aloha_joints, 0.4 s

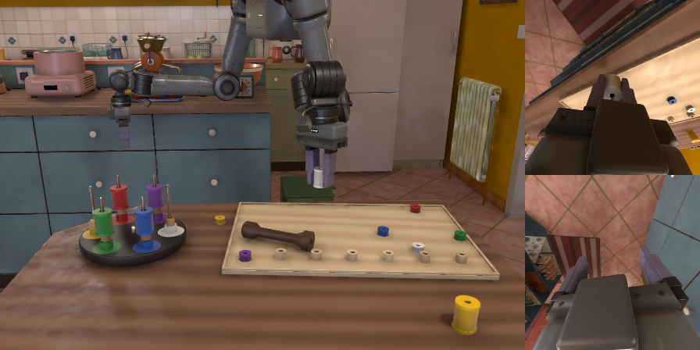R joints 11 0 2 89 0 -100 -2, 498 -261 838, 0 0 -100, 0 -100 0, 94. L joints -18 -3 61 125 33 -115 123, 104 559 922, 1 3 -100, -55 84 2, 28. Torso joints 498. Base. Camera 483 1438 1247, -26 -91 -31, -96 28 -1
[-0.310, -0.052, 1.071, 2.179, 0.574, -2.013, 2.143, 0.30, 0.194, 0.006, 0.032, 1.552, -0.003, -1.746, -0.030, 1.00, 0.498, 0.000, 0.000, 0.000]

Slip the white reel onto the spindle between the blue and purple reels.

[-0.222, 0.051, 0.961, 2.151, 0.479, -1.983, 2.145, 0.25, 0.195, 0.006, 0.032, 1.551, -0.003, -1.746, -0.030, 1.00, 0.498, 0.000, 0.000, 0.000]
